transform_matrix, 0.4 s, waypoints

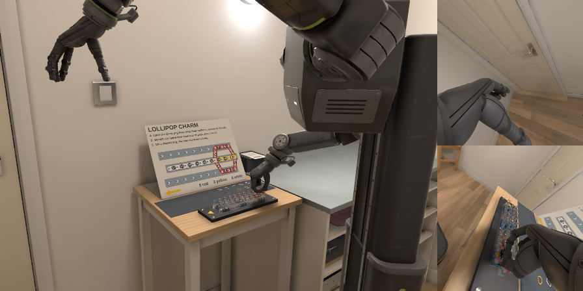R 164 -377 39, 0 0 -100, 94 33 0, 0, tips 17 36 92, 20 43 92, 6 38 53, -8 36 48, -18 35 43. L 570 69 460, 0 0 -100, -100 0 0, 81, tips 13 10 103, 18 -89 104, 3 -89 105, -11 -90 102, -24 -88 86. Base. Camera 238 682 466, 7 -97 -23, -100 -8 1
right matrix: -0.335 0.942 0.000 0.164 0.942 0.335 -0.002 -0.377 -0.002 0.000 -1.000 0.039; gripper: 0.000; thumb: 0.017 0.036 0.092; index: 0.020 0.043 0.092; middle: 0.006 0.038 0.053; ring: -0.008 0.036 0.048; little: -0.018 0.035 0.043
left matrix: 0.000 -1.000 -0.003 0.570 -1.000 0.000 0.003 0.069 -0.003 0.003 -1.000 0.460; gripper: 0.081; thumb: 0.013 0.010 0.103; index: 0.018 -0.089 0.104; middle: 0.003 -0.089 0.105; ring: -0.011 -0.090 0.102; little: -0.024 -0.088 0.086
base: 0.000 0.000 0.000

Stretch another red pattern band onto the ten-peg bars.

right matrix: -0.339 0.941 -0.001 0.160 0.941 0.339 -0.001 -0.373 -0.001 -0.001 -1.000 0.038; thumb: 0.015 0.043 0.087; index: 0.018 0.037 0.089; ring: -0.008 0.036 0.047
left matrix: 0.000 -1.000 -0.002 0.568 -1.000 0.000 0.002 0.070 -0.002 0.002 -1.000 0.461
